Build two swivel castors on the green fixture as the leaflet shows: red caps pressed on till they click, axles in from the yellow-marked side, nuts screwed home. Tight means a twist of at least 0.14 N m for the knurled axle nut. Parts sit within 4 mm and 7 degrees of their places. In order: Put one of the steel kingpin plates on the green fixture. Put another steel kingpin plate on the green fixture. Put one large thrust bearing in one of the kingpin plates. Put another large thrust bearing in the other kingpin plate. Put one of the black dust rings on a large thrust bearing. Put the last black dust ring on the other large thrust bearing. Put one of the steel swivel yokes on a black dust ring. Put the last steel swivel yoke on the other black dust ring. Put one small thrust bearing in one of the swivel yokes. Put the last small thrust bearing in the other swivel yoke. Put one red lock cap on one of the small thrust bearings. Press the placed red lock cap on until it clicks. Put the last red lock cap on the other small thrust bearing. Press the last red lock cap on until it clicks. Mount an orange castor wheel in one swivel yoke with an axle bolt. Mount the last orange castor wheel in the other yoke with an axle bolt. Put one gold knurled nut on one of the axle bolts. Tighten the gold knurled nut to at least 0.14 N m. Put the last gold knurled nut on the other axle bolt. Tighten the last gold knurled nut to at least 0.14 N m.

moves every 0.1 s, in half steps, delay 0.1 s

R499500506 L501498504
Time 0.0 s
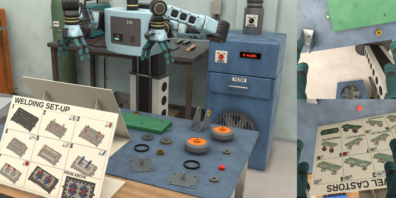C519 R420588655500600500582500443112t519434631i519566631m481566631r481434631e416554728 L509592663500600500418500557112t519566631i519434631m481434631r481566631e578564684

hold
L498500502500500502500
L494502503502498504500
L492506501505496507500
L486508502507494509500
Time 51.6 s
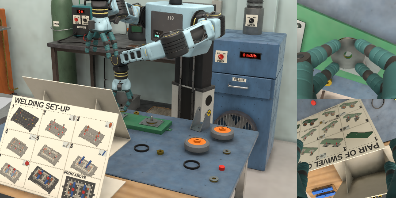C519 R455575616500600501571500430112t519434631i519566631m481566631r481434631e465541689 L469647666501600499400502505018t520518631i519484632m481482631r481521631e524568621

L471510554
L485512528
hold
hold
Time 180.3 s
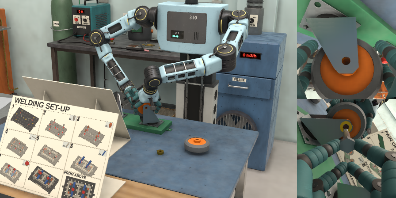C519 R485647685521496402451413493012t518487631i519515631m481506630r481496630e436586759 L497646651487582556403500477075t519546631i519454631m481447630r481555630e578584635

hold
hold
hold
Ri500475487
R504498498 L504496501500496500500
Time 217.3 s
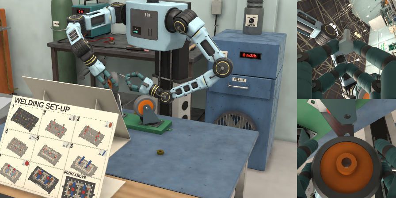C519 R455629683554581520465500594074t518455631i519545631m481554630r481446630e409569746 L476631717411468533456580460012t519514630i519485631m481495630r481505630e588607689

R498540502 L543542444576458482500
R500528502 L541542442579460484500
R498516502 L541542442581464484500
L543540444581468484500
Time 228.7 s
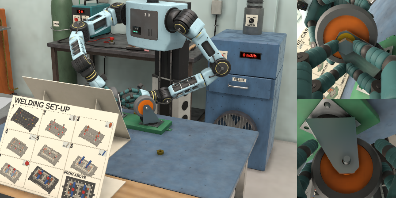C519 R454646683552583521464499593074t518455631i519545631m481554630r481446630e413577744 L469647685406497466481586546012t519513630i519485631m481495630r481505630e588611707

hold
Lt500493498i500513495m500511495r500490495
Lt500501500i500500501m500499500r500499500
Lt500502500i500498500m500498500r500502500
Lt500504500i500496500m500496500r500504500
L498500502t500507500i500493499m500489500r500514501
Lt500508500i500493499m500489500r500517501
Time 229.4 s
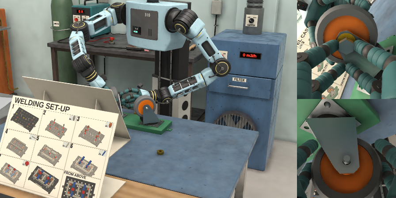C519 R454646683552583521464499593074t518455631i519545631m481554630r481446630e413577744 L469647685406498465481586546017t519516631i519483631m481491631r481506630e588611707

Lt500503500i500497500m500490500r500519501
Lr500517501
Li500502500r500513501
Lr500509501
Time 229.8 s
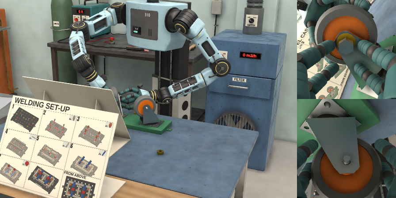C519 R454646683552583521464499593074t518455631i519545631m481554630r481446630e413577744 L469647685406498466481586546028t519522631i519478631m481481631r481521630e587611707

Li500501500
Lr500504501
L502498504500498500500r500502501
L511498507r500501502
L519496510500496498500r500499502
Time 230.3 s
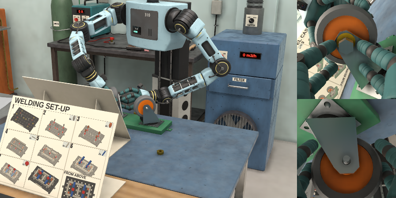C519 R454646683552583521464499593074t518455631i519545631m481554630r481446630e413577744 L469647685406498465481586546026t519521631i519479631m481480631r481527630e588611707

L526492511501494496500r500495500
L525484509501494496500r500494499
L520476499r500494499
L511474493m500499501
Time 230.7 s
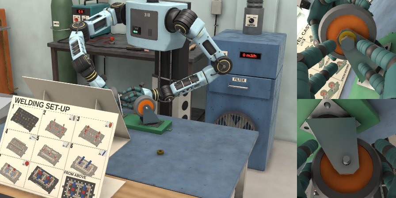C519 R454646683552583521464499593074t518455631i519545631m481554630r481446630e413577744 L473646686407500463481586547026t519521631i519479631m481480631r481525631e590608710

L501480490
L493488491
L489492493
L488496498
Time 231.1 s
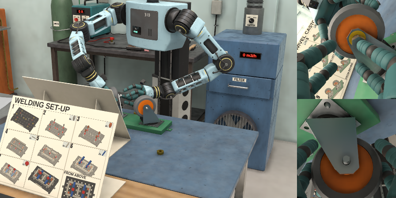C519 R454646683552583521464499593074t518455631i519545631m481554630r481446630e413577744 L474643685407500462481587547026t519521631i519479631m481479631r481521631e592607711

L490498499
L492500499
hold
hold
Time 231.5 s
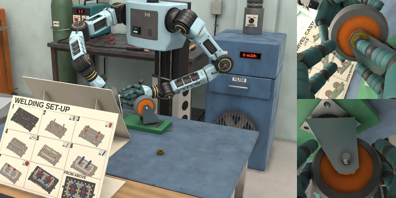C519 R454646683552583521464499593074t518455631i519545631m481554630r481446630e413577744 L472642684407500462481587546026t519521631i519479631m481479632r481521631e591608711

hold
L502498504t500500501
L511498505
L526498511498500500500
Rt500493500i500507500m500455497r500545497 L542498515496504499500
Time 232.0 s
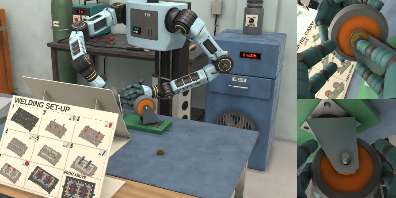C519 R454646683552583521464499593074t518455631i519545631m481554630r481446630e413577744 L472642684407500462481586547026t519521631i519479631m481479632r481521631e591607711

Rt500482500i500518500m500465504r500535504 L566500514488512500500
Rm500468505r500533505 L586498509478522501500t500505499i500495500m500495499r500505500
Rm500470506r500531506 L605496499466536502500t500506499i500494500r500506500
Rm500471505r500529505 L617494487456548504500t500505500m500495500
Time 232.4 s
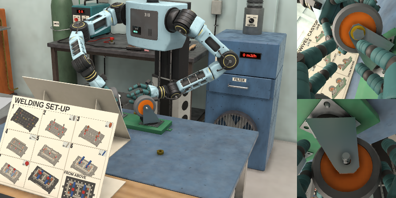C519 R454646683552582521464499593102t518440631i519558631m481555632r481445633e413577744 L482642686405499467484589542027t519522631i519479631m481478631r481521631e597601704

Rm500472504r500527503 L622494475446558507500m500497500
R500502502m500472503r500525502 L623494466441562510500
R498498500m500473503r500523502 L618494457439564512500
R494488501m500475503r500521502 L611494450437562512500
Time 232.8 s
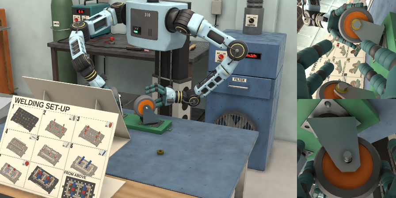C519 R454645683553582521464499593110t518437631i519563631m481557634r481446635e413577744 L501641683400492498492598520037t519527631i519473631m481473631r481527631e602584681

R486472498m500476502r500519501 L597496441433560512500
R475452495498498500500m500477502r500517501 L584498433431558513500
R468434490498496500500m500479502r500515501 L567500423429556513500
R466424488496494502500t500507501i500493501m500496501r500501500 L553502413429554511500
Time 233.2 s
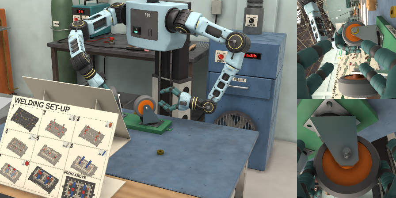C519 R452642682552583521463499593110t518437631i519563631m481555634r481447635e412575744 L519641675407493535487598486038t519527631i519473631m481473631r481527631e597574666

R470424490493490505500t500513500i500487500m500509497r500491497 L534504405426552507500
R481434492489484507500m500519496r500483496 L519506399426550503500
R496448499485476512500t500511500i500489500m500516496r500486497 L503508393423548500500
R506460503482470514500t500512500i500489500r500492498 L492508390423544496500
